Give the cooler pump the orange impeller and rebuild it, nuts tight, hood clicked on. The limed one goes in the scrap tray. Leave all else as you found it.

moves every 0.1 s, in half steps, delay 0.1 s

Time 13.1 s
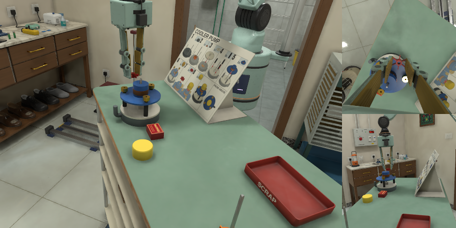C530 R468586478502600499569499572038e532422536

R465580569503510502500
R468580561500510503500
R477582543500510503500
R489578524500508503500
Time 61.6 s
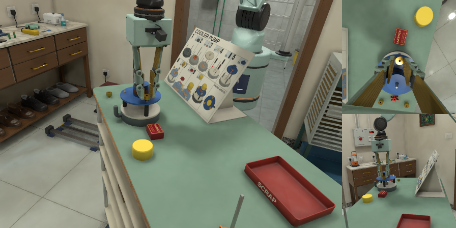C530 R485591445500600499410500457026e540429517

R499502479
R482500517
R480500535
R487498530
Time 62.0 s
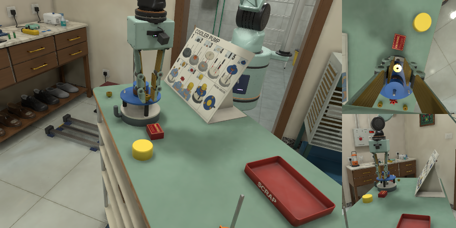C530 R486591442500600501410500457027e541431513

R496500515
hold
hold
hold
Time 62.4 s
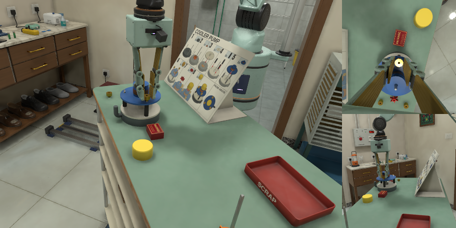C530 R485591445500600500410500457027e540429516

R500500500500500500473
hold
hold
hold
hold
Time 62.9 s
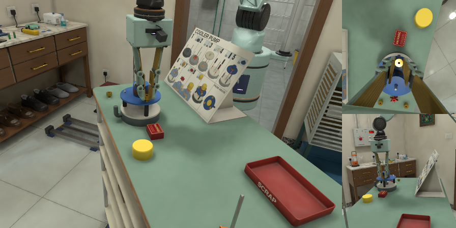C530 R485591445500600500410500457022e540429516

hold
R500500500500494500500
R500500500500464500500
R500498500500434500500
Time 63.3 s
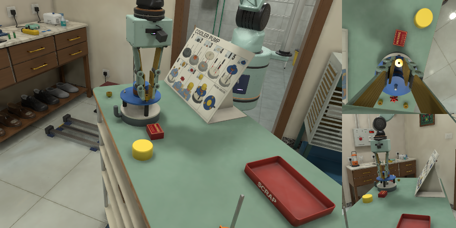C530 R485591445500600500411500455022e540429516

R500496500500420500500
R500496500500418500500
R500498500500428500500
R500500500500458500500
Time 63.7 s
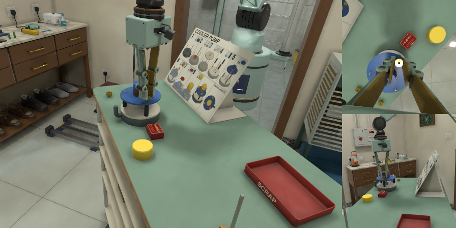C530 R485590445500600500447500415022e540429516

hold
hold
R500482500
R501462498
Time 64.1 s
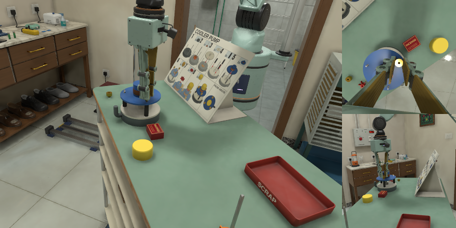C530 R485590445500600500464500407022e540429516

R501440498500504500500
R504434495500506500500
R515450484500510500500
R527486468501514498500
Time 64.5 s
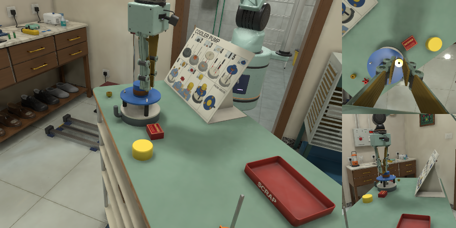C530 R485579445500600499462499408022e544424520

R538530454503516500500
R543558447500516500500
R547572445499516502500
R549574447497516500500
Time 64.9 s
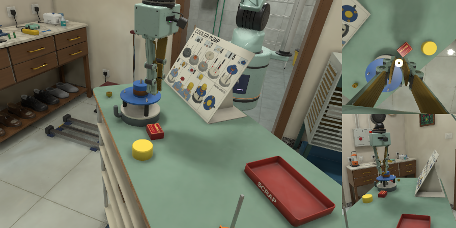C530 R492583436500600501452501412022e547428513

R547574445497516500500
R547576445497516500500
R545574448497516500500
R540570455496516499500
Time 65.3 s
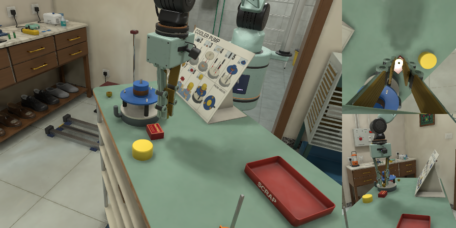C530 R504601423500600502440501420022e549440498

R528560466496514499500
R515548481496510499500
R506536492
R501524498497502500500
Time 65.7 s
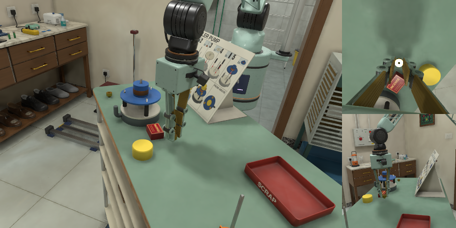C530 R509612417500600501433501425022e550446492

R502512501
R499506502500500500515
hold
hold
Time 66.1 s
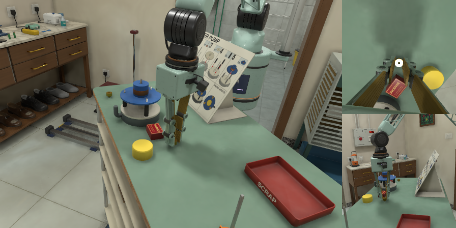C530 R509615417500600500433500426022e549448491

hold
hold
hold
R500484500
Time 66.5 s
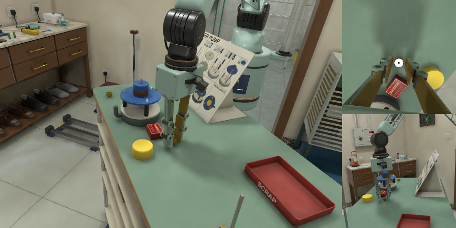C530 R509616417500600500433500426037e549448491

R500462500500500500537
R497434508
R488416516
R474418538
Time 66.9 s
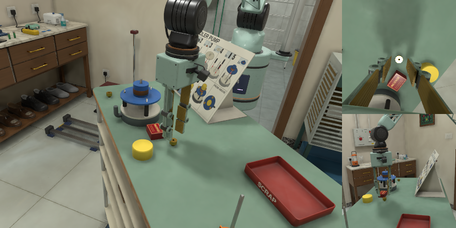C530 R509606418500600500433500426054e551443494

R459430554
R448446568
R446452574
R444454576
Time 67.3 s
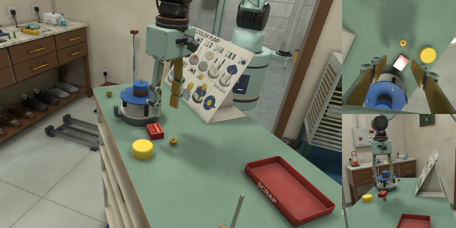C530 R500591430500600499433499426074e549433506

R444456576
R443456577
R444456576
R450460572
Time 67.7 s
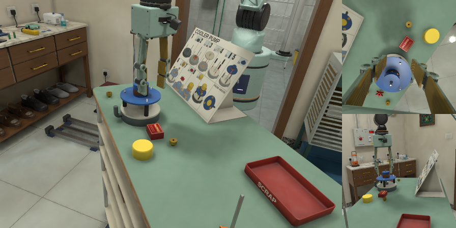C530 R488582446500600499433499426074e545425519

R453468565
R465482546
R479496527
R491504511
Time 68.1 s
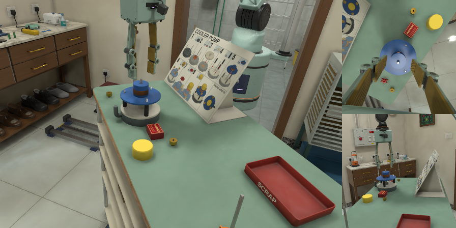C530 R478576458501600499433499426074e541420529

hold
hold
hold
R500512500
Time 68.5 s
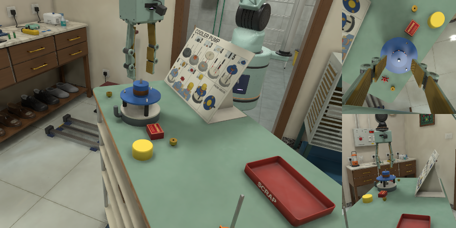C530 R478576459500600500433500426074e541420528

R500528500
R498548499
R500558500
R500550500
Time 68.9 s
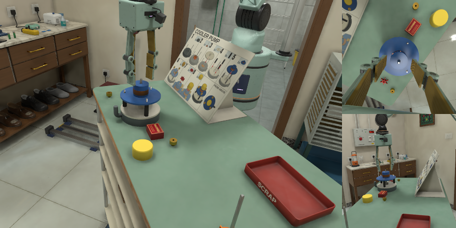C530 R478585459500600500433501426074e538424525

R502530501
R500512500
hold
hold
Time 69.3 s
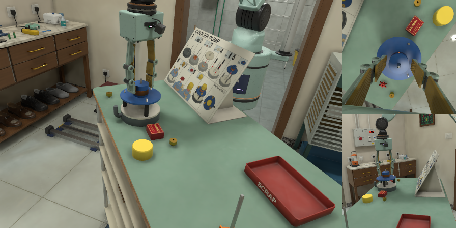C530 R478590459500600500433500426074e537426524

R502498501500500500460
R500500500500500500460
R500500500500500500460
R500500500500500500460
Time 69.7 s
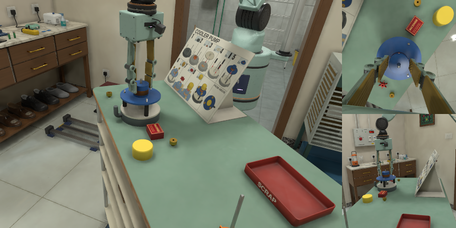C530 R478589459500600500433500426055e537426524

R500500500500500500460
R500500500500500500490
R500498500500500500490
R500482500500502500490
R500460500
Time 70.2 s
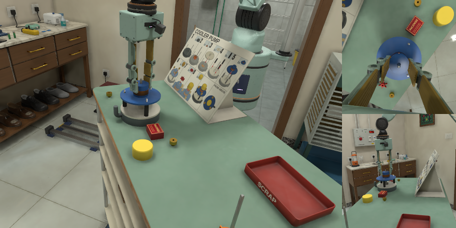C530 R478589459500600500433500426051e537425524

R500424500
R501396498
R503384500
R507390498
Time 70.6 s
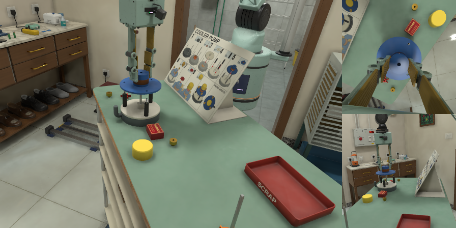C530 R478576459500600500432500426051e541420528

R519414495
R535440491
R552490485
R568532484
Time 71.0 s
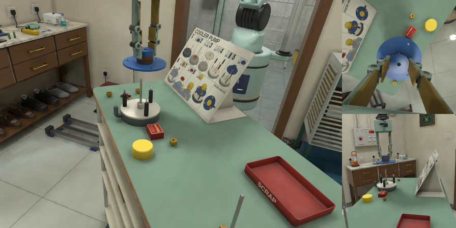C530 R482558458500600500432500426051e549413534

R573564480
R573570483
R571574484
R571576484
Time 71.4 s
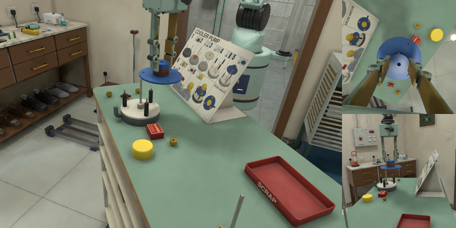C530 R497569454499600500432500426051e554413529

R568578484
R562582485
R551590489
R539592492
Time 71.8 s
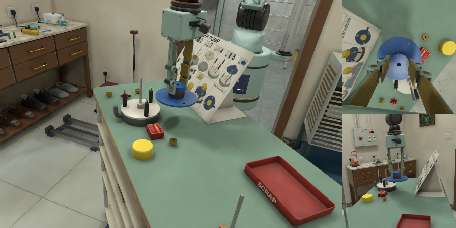C530 R513590450499600500432500426051e556420517

R524590495
R511578499
R503554500
R500530500
